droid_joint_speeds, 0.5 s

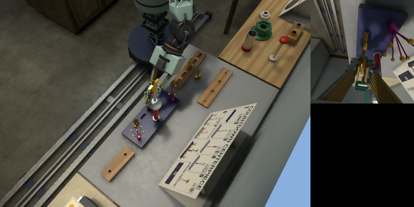R joints 44 51 102 -100 29 138, 593 -778 108, 0 -68 -74, 100 1 -1, 8. Torso joints 156. Base. Camera 980 -1179 1077, -32 36 -87, 79 61 -4

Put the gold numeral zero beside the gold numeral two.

[0.01, 0.03, -0.01, -0.02, -0.02, 0.02, 1.00, 0.000, 0.000, 0.000, 0.000]
